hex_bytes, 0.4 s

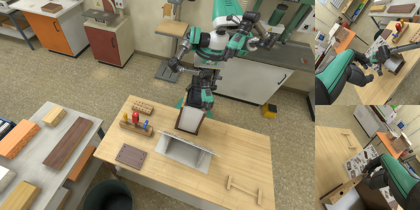R 359 862 642, 2 99 -10, 19 -10 -98, 9, tips 15 35 124, 24 60 125, 6 59 125, -10 41 64, -21 40 57. L 422 565 784, 6 100 0, 66 -4 75, 22, tips 15 -28 124, 24 -66 126, 7 -65 125, -10 -40 66, -21 -39 59. Base. Camera 1209, 2 80 60, 100 -3 0

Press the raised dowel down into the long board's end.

8008027F2800800800D5F8008008008008008008008008008057EE8107F47F2825800800800800800800C57800800800800800800800800800800800800800800800800800800
